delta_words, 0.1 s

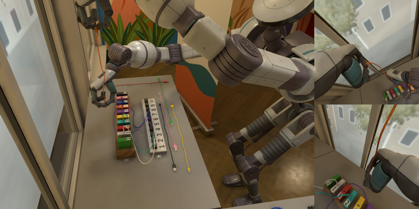R -237 688 868, 11 94 -32, -89 -5 -45, 0, tips 23 47 133, 27 67 136, 9 54 86. L -213 313 828, 0 100 0, 99 0 15, 0, tips 24 -46 134, 28 -68 136, 9 -56 79. Base. Camera 880, 0 61 79, 100 0 0

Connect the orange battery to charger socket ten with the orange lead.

Rt504523486i505477484m500500497 L open 1t504477486i505522484 B500500500
